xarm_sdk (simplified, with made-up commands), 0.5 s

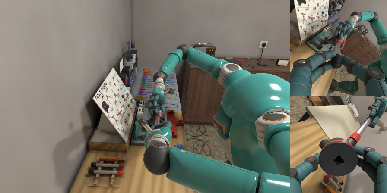R 446 7 255, 1 92 -40, 49 34 80, 56, tips 0 -38 145, 12 35 146, -12 35 146. L 444 196 325, 1 -94 -34, -77 -23 60, 9, tips 0 12 145, 12 -13 146, -12 -15 146. Base. Camera 453 751 747, 6 -88 -47, -100 -8 1
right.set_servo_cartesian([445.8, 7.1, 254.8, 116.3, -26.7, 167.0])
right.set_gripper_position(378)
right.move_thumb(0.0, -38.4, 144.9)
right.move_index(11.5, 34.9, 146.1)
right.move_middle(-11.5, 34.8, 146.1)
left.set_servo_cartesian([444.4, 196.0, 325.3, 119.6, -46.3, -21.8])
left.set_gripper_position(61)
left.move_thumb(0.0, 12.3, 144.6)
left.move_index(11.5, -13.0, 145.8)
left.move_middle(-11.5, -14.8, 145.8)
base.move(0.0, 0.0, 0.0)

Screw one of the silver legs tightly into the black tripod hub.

right.set_servo_cartesian([445.9, 6.6, 255.3, 116.0, -26.9, 167.0])
right.set_gripper_position(278)
right.move_thumb(0.0, -0.1, 131.2)
right.move_index(11.5, 4.2, 136.4)
right.move_middle(-11.5, 3.2, 136.4)
left.set_servo_cartesian([443.9, 196.2, 325.1, 131.5, -59.5, -36.8])
left.set_gripper_position(94)
left.move_thumb(0.0, 15.6, 145.0)
left.move_index(11.5, -16.2, 146.1)
left.move_middle(-11.5, -18.0, 146.0)
